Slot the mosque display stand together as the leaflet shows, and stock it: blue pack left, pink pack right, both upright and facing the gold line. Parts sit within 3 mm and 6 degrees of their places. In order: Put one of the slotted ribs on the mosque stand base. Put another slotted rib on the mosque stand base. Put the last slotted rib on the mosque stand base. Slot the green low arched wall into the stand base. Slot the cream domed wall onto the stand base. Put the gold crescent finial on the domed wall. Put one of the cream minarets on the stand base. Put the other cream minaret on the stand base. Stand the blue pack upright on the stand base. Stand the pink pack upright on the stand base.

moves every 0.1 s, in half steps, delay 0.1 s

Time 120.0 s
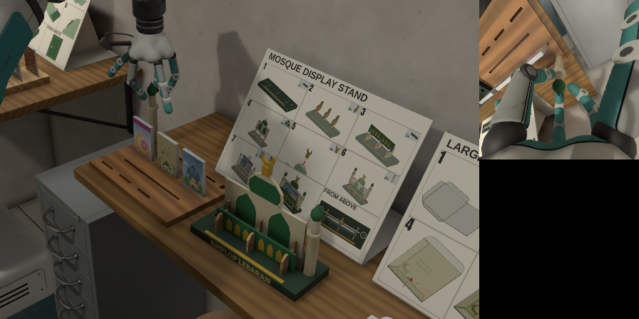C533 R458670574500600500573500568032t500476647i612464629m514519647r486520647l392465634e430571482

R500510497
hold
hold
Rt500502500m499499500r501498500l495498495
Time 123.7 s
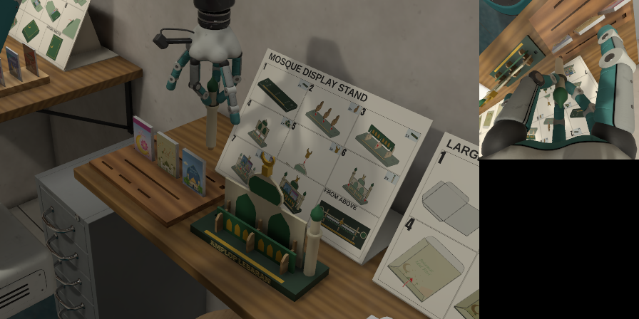C533 R495643522500600501570499572012t500487647i589471645m509513647r492511647l406469644e437542446

R515486420
R501504435500498500500
R496532455
R497558472
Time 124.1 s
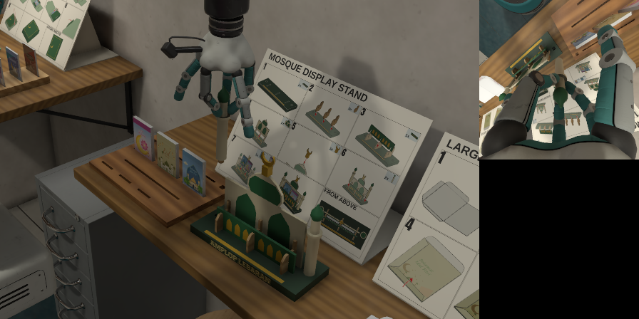C533 R499641505500600502569499573012t500487647i589471645m509513647r492511647l406469644e435537437

R498570487
R500570494
R498570496
R498564496
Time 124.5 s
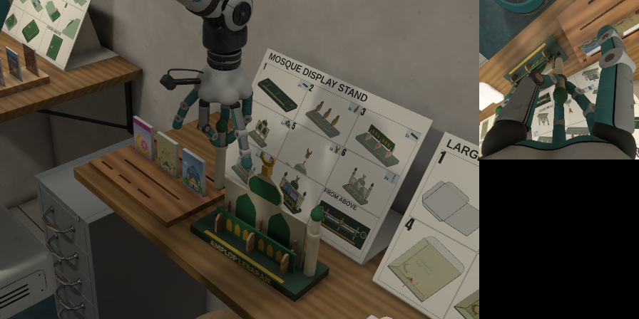C533 R499657502499600501568499573012t500487647i589471645m509513647r492511647l406469644e439540440

R500550497
R500534497
R499516499
hold
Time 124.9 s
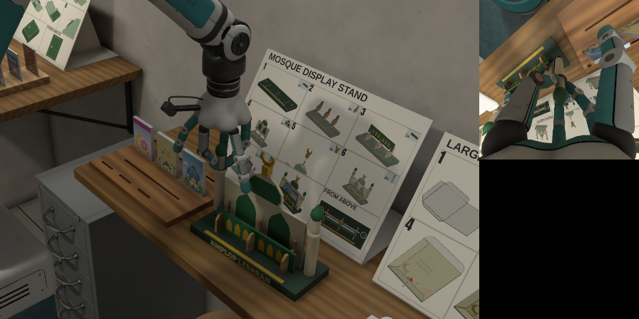C533 R499667502499600501568499573012t500487647i589471645m509513647r492511647l406469644e442543443

hold
hold
R498500496501500499500
R500502494
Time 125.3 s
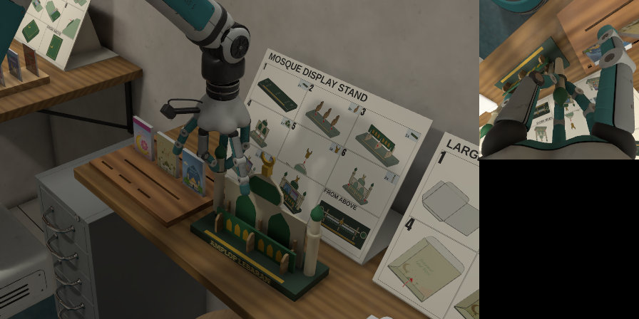C533 R499668502500600502568499573012t500487647i589471645m509513647r492511647l406470644e442543443

R501504496
R501504499
R499504499
R500504497
